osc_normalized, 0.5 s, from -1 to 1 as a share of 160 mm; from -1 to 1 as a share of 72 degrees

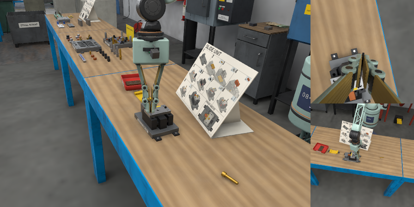R 972 -83 141, 6 13 -99, 93 -38 0, 3. Camera 1316 643 580, -40 -79 -47, -90 44 1

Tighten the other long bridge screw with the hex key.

[0.003, -0.002, -0.045, 0.004, -0.010, -0.006, 1.00]
